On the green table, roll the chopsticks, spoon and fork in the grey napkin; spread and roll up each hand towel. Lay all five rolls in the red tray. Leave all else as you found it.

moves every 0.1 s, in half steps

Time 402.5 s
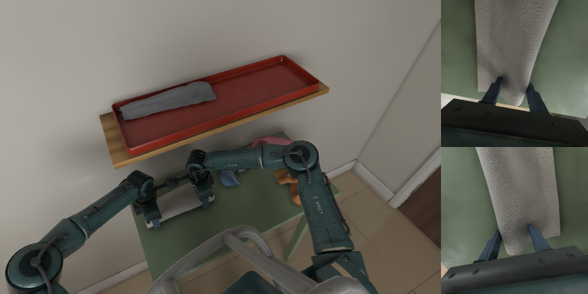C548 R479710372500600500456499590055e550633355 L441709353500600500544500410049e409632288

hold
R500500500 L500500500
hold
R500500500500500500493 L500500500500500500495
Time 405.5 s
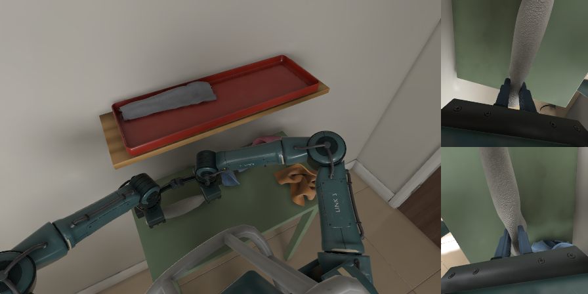C548 R485693364493599513457485589015e561622352 L447693345493599513543515411018e407619280

R528444463513500506500 L528442466513500506500
R528442466511500505500e540458477 L530440467511500505500
R527438468511500505500 L530438467511500505497
R530438467511500505500 L530440467511500505500
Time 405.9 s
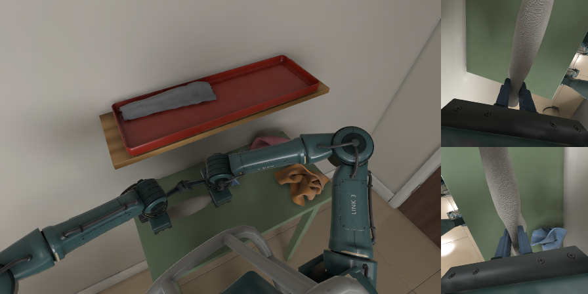C548 R491680356489597522458475587015e570613348 L453680337489597522543525413018e408610274

R530440467511500505500 L529438469511500505500
R528438470511500505500 L528436470509500504500e515458471
R524428480509500504500 L525428481509500504500
R521418490509500504500 L524418490508500506500
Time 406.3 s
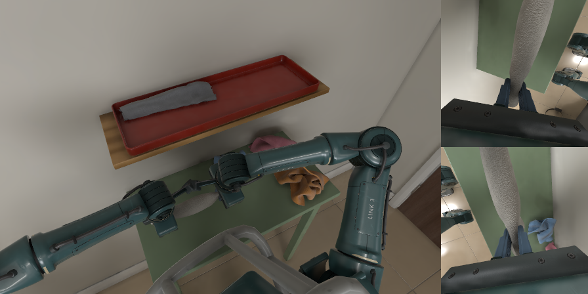C548 R496665351485594529459467585015e579607342 L459665332485594530542533415018e410601267

R519412494509500504500e530472470 L521412495508500506500
R519412496509500504500e529472469 L519410496509500504500
R519412496511500505500 L519412496509500504500
R518412498509500504500 L518412498509500504500e526468479
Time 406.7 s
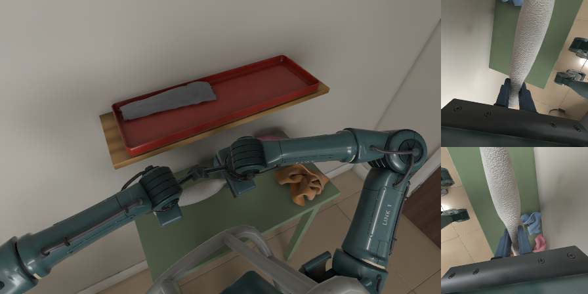C548 R500649350482592536460460582015e586602336 L463648331482592535541539418018e415594263

R515414503506500502500 L517414504e527472485
R510416510 L510416510502500501500e526478494
R510418514 L507416515e529482500
R510416514 L507416515e530484501
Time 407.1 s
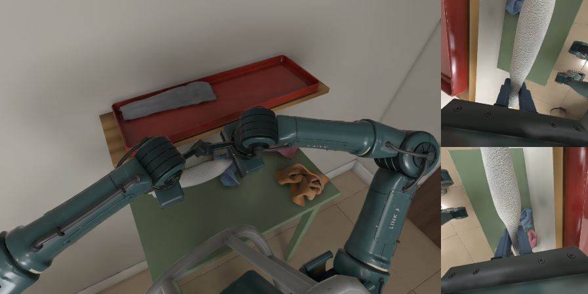C548 R503628352481591538460458581015e587598332 L466627333481591537540542418018e421589261

R508416513 L510416514e534484504
R507418515 L508418513502500501500e537484506
R502430518 L502428518e535488509
R499440523 L497442522e531492514
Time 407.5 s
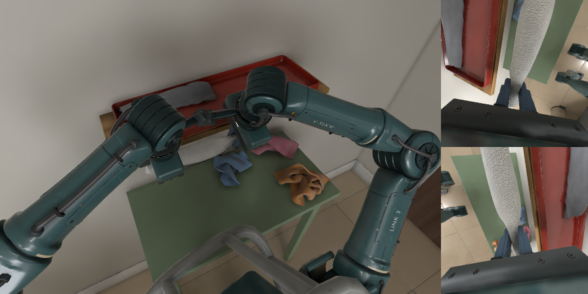C548 R504611355481591537460458581015e584594329 L467610336481591538540542418018e428586263

R495446525 L493448524e531494514
R494446523 L494448523
R494446523 L494446523
R495450521 L495450521
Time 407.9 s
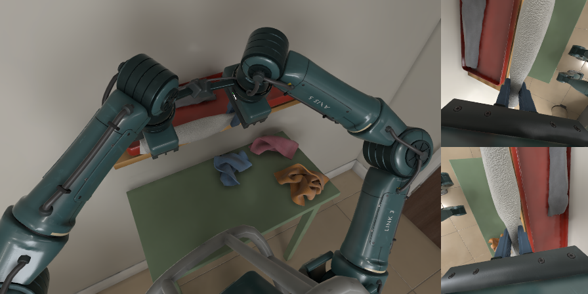C548 R503599360481591537460458581015e577591328 L466599341481591538540542418018e436585266

R497470515 L495470514
hold
hold
hold
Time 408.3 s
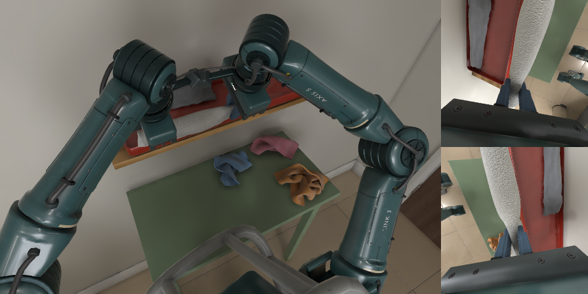C548 R503597361481591538460458581015e575590327 L465597342481591538540542418018e439585268

hold
hold
hold
hold
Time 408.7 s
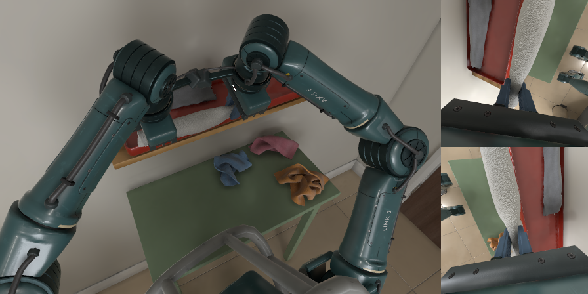C548 R503597361481591538460458581015e575590327 L465597342481591538540542419018e439585268

hold
hold
hold
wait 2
R497530505502500501500 L498530506502500501500
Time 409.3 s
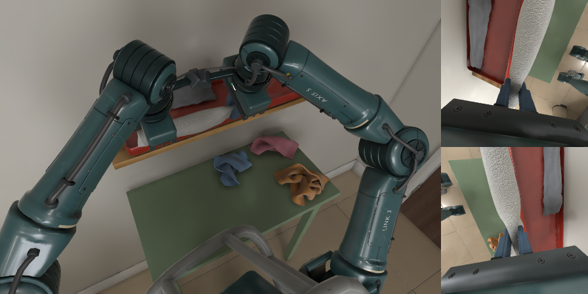C548 R503597361481591538460458581015e575590327 L465597342481591538540542419018e439585268

R494558513503500502500 L494558515503500502500
R483556535505500503500 L482554536503500502500e476512507
R474532555506500502500 L473532554504500501500e495514521
R468518565504500501500 L466518564504500501500e506518531
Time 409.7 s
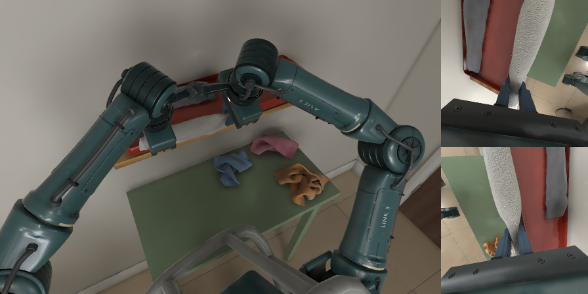C548 R500607368480589541461455580015e576594332 L462606349480589540539545420018e434587270

R468512565503500502500 L465514566505500503500
R474512555503500502500 L473514554
R481516542503500502500 L481516542503500502500
R481518535504500501500 L483518535
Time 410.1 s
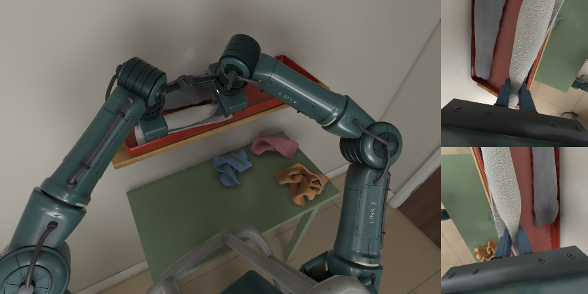C548 R494610380479588542461453579015e570596335 L456610361479588542539547421018e436592277

R482518534504500501500e484504506 L482518534503500502500
R486516531503500502500 L483516532
R488512528 L486514527
R488514528503500502500 L487512525502500501500
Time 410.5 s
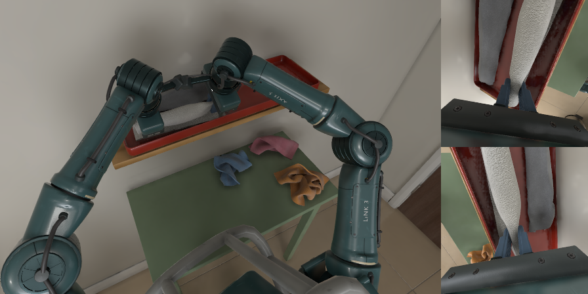C548 R491614387478587544462451578015e566597337 L453613368478587543538549421018e437595281

R487514525 L487512525503500502500
R493508514 L491508516
R497502505 L497502505
hold
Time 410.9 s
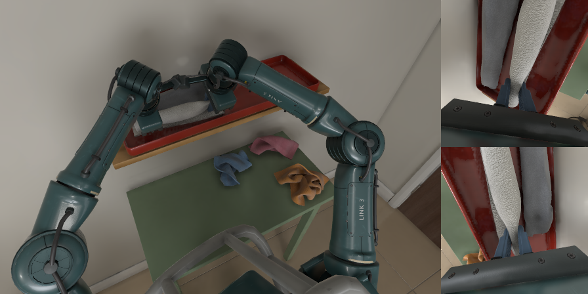C548 R489616390478587545462450578015e565598338 L451615372477587545538550422018e438597283

hold
R499504504502500501493 L498504506500500500491
R497506508500500500493 L495506511500500500491
R495508511500502500493 L493508514500500500492
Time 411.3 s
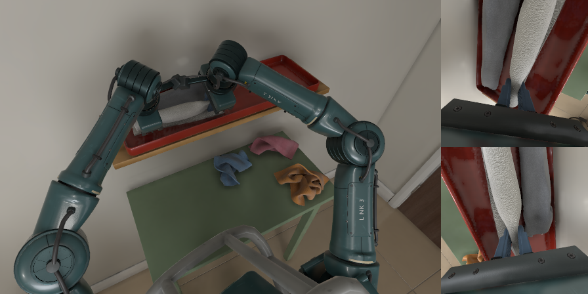C548 R488616391477586545462450578015e564599338 L451615372477587545538550422014e438598284

R495508511500500500508 L493508514500500500497
L496504509500500500493
R499504504500500500512 L498500506500500500511
R499502502 L498498503
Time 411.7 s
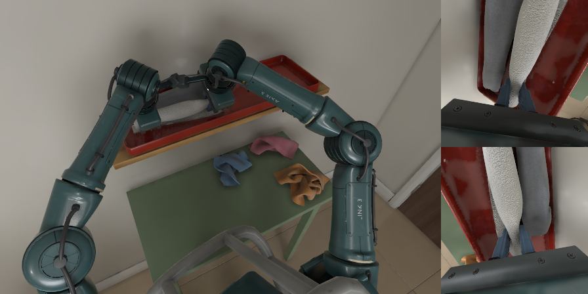C548 R488616392477586545462449577024e564599339 L450616375478587545538550422023e439599285

R500502500499500497516 L499498502500500500517
R500500500 L500496500
L500496500
R500506500
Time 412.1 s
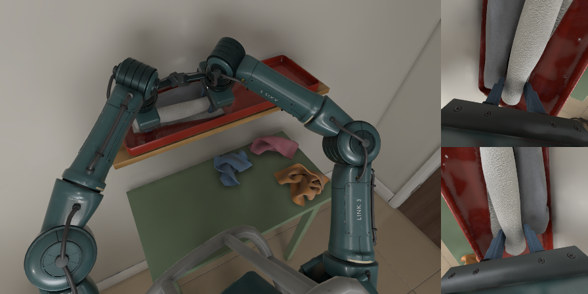C548 R488615392478586546462449577040e563599338 L450615375478587545538550422040e439599285

hold
hold
R502496494498500499506 L502490497500500500506
R504486491 L506480492
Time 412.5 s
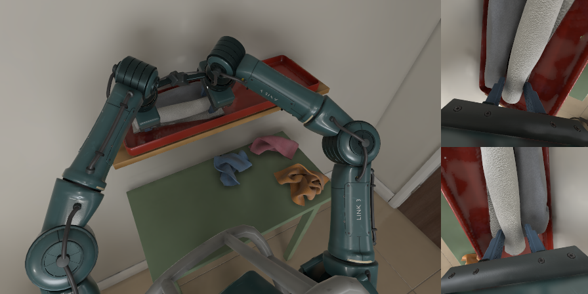C548 R488614392478587545462450578046e563599338 L450614374478587545538550422045e440599285

R505480489 L505476489
R505476489 L506476487e511486491
R506468485 L509470484
R510460478 L512460479498500499500
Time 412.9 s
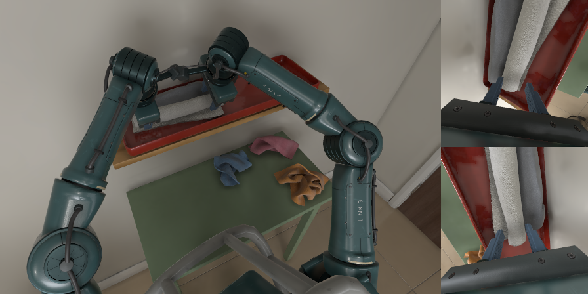C548 R489609389478587545462450578046e562597336 L451608371478587545538550422046e442596284

R513456475498500499500 L513456475
R514456473 L514458473498500499500
R517464465497500498500 L517464465497500498500
R523470455496500499500 L522470457496500499500
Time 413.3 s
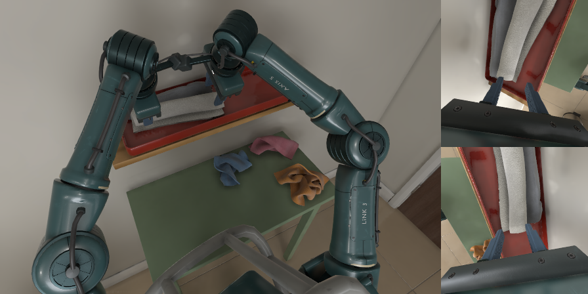C548 R492601383479588544461452579046e562593333 L454600366479588543538548421046e447593282

R525474449494500498500 L524472451496500499500
R523476453 L524476454497500498500
R512486472 L513486470
R504496491498500499500 L504496491498500499500
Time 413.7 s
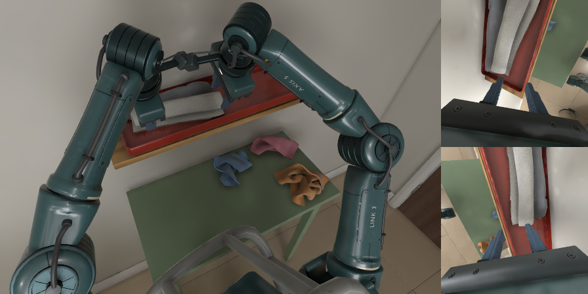C548 R497596374480589541461454580046e566591330 L459595356480589541539546420046e445589277

L500500500
hold
R497502505498500499533 L500500500
R481516528489500495500
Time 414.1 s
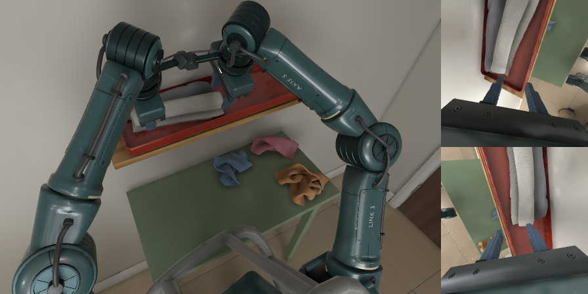C548 R496596375481590540461456581054e565591330 L459595356480589541539546420046e446590277

R467532552480500491500
R468534551481500489500
R477522533488500492500
R484514523492500494500
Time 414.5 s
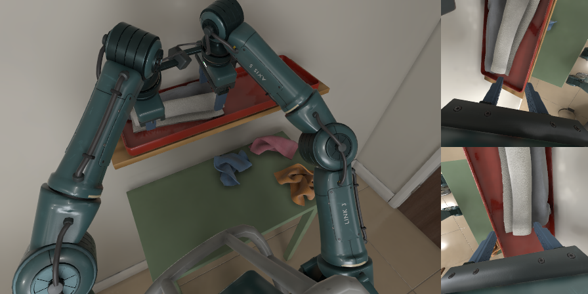C548 R490602384487595528458469585079e548594333 L459595356480589541539546420046e446590277

R486516524491500496500
R485524526487502494500e409522484
R485524521491500496500e425518482
R488526514e493504500
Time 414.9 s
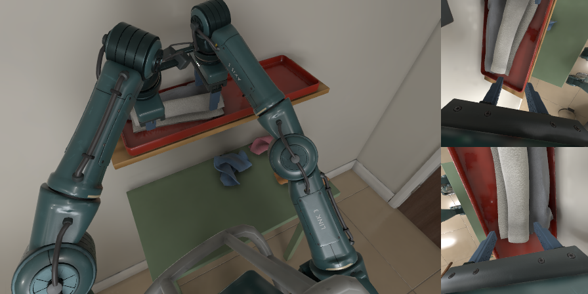C548 R486607388489597521457476587079e532598331 L458595356480589541539545420046e446589277

R495538514502500501500e546494517
R498546513
R496542509
R497532505
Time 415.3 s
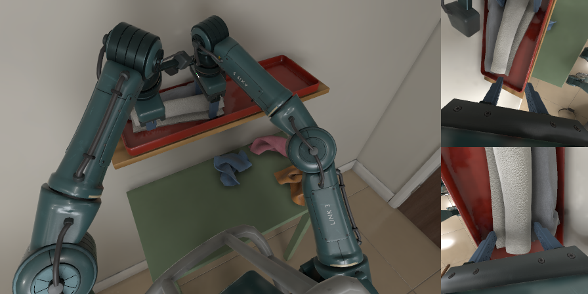C548 R486616391489597522457476587079e541598334 L459595356480589541539545420046e446590277

R498520503
R495512507
R494512513
R491512516
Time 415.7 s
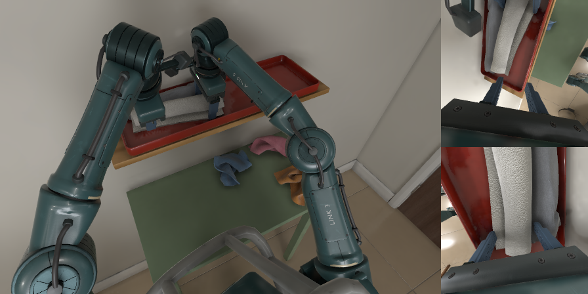C548 R486616391489597521457476587079e541598335 L459595356480589541539546420046e446590277

R492512519
R491510520
R490510522
R490510522
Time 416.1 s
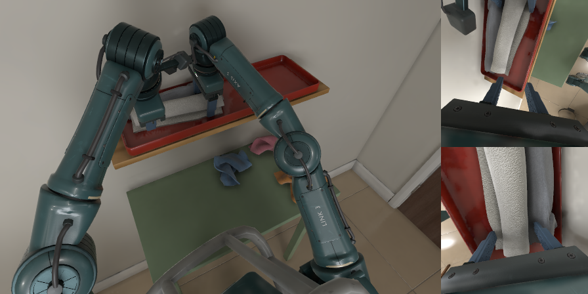C548 R484617394489597521457477587079e535601335 L459595356480589541539546420046e446590277

R490510518
R493510514
hold
hold
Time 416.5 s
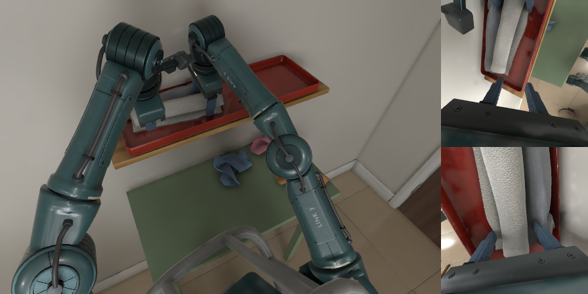C548 R484617394490597521457477587079e531603334 L459595356480589541539546420046e446590277

R497492505504500501500
R501474498506500502500
R504462491509500504500
R507458486513500506500
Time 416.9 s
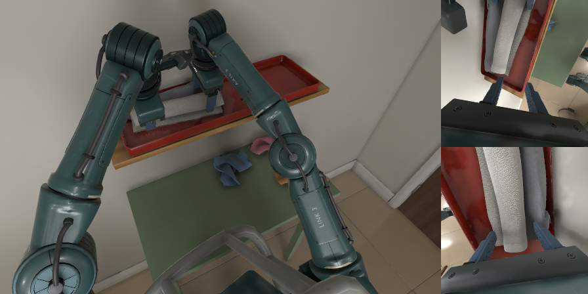C548 R485611393488596525458472586079e533600333 L459595356480589541539545420046e446590277

R507462486512500508500
R507466486510500507481
R513468470509500504500
R522468454509500504500
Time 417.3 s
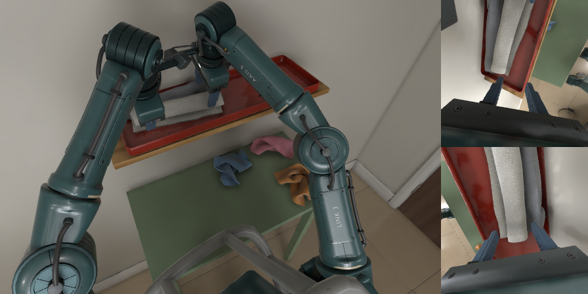C548 R487604388485593533459464584064e544593331 L459595357480589541539545420046e446590277

R527470446508500506500
R528472444507500505500
R526472445508500503500
R523474448508500503500e550478469
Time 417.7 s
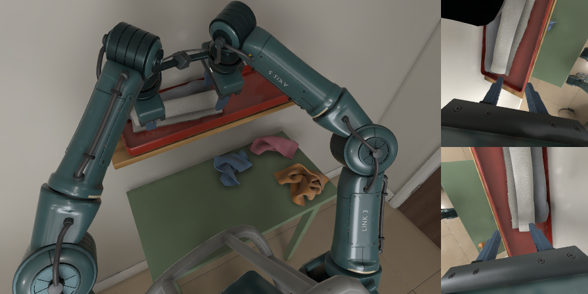C548 R493597376482590539461457581060e560587326 L459595357480589541539545420046e446590277

R514484469
hold
R499502502
R500502500500498500500
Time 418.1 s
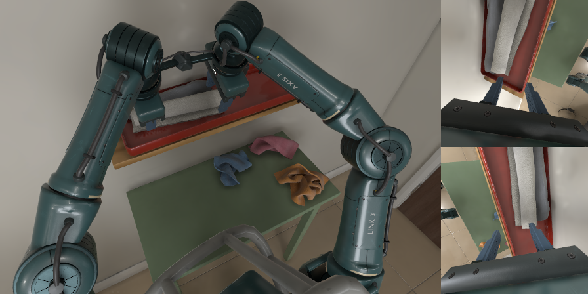C548 R494596374481590539461456581060e563585323 L459595357480589541539545420046e446590277

hold
R500500500500500500500
hold
hold
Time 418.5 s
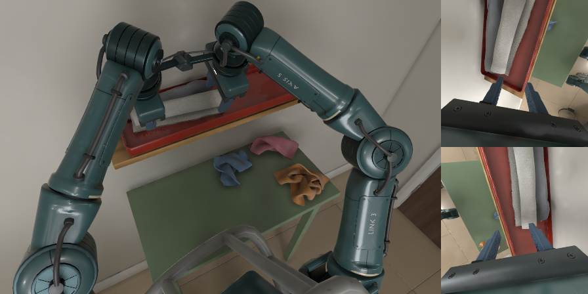C548 R494596374481590540461456581060e563585323 L459595356480589541539545420046e446590277

B500498500
B500494500
R502500501 B500489500
B500484500
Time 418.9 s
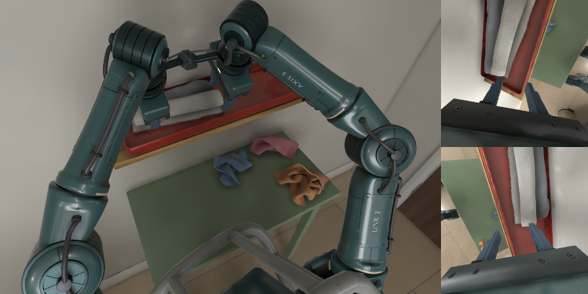C548 R497596375481590540461456581060e565585324 L461595358480589541539545420046e448590278

B500480500
B500477500
B500473500
B500470500
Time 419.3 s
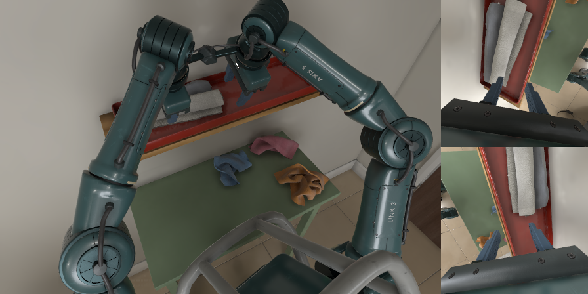C548 R506596380481590540460456581060e574585329 L471595362480589541539545420046e457590283

B500467501
B500466501
B500464500
B500463500
